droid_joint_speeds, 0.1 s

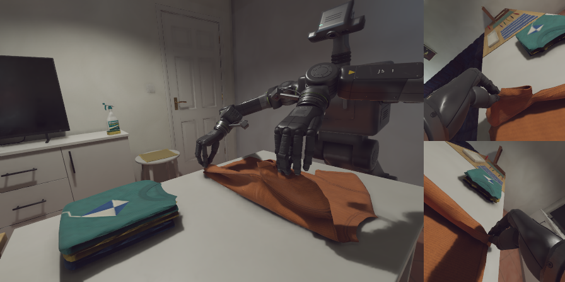R joints 69 57 -67 116 -152 67 -116, 570 -236 46, 25 0 -97, 97 0 25, 0, tips 14 40 125, 21 51 126, 4 50 125, -12 47 122, -28 49 109. L joints 98 35 -85 107 44 -85 81, 590 116 135, 17 0 -98, -97 -14 -17, 0, tips 13 -41 125, 22 -50 126, 6 -51 126, -12 -47 122, -28 -49 109. Torso joints 178. Base. Camera 941 346 293, -56 -80 -22, -81 58 -7

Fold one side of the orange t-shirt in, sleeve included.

[0.00, 0.00, 0.00, 0.00, 0.00, 0.00, 0.00, 1.00, 0.000, 0.000, 0.000, 0.000, 0.000, 0.000, 0.000, 0.000, 0.000, 0.000, 0.000, 0.000, 0.000, 0.000, 0.000, -0.04, -0.07, -0.01, -0.21, -0.03, 0.11, -0.09, 1.00, 0.000, 0.000, 0.000, 0.000, 0.000, 0.000, 0.000, 0.000, 0.000, 0.000, 0.000, 0.000, 0.000, 0.000, 0.000, 0.000, 0.000, 0.000, 0.00]
